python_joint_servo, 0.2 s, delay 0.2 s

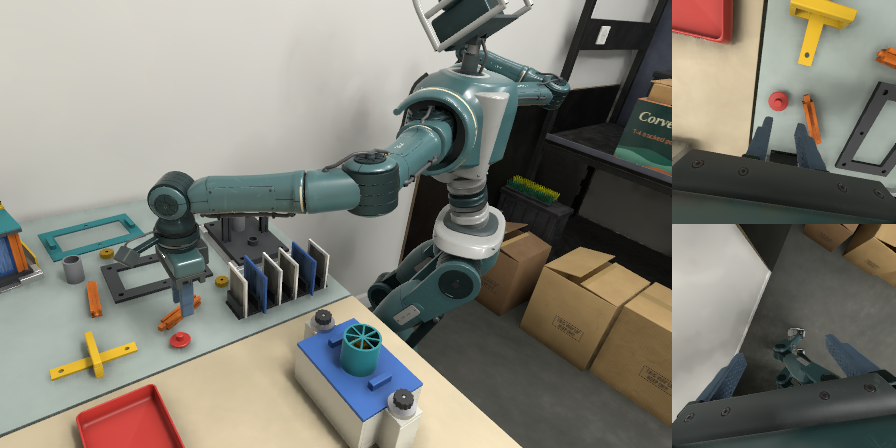R joints 88 143 -68 137 -73 103 -104, 102 -469 217, 0 0 -100, -98 -18 0, 110. L joints 80 89 -89 68 -87 82 -143, 341 668 80, -1 0 -100, 85 -53 -1, 32. Torso joints 381. Base. Camera -96 1148 613, 29 -82 -49, -91 -39 11
right.servo_j([1.537, 2.504, -1.182, 2.393, -1.279, 1.796, -1.820])
right.gripper.move(0.110)
left.servo_j([1.391, 1.555, -1.551, 1.179, -1.516, 1.428, -2.504])
left.gripper.move(0.032)
torso.move(0.381)
base.move(0.000, 0.000, 0.000)

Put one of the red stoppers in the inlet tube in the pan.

left.servo_j([1.352, 1.535, -1.573, 1.088, -1.482, 1.375, -2.577])
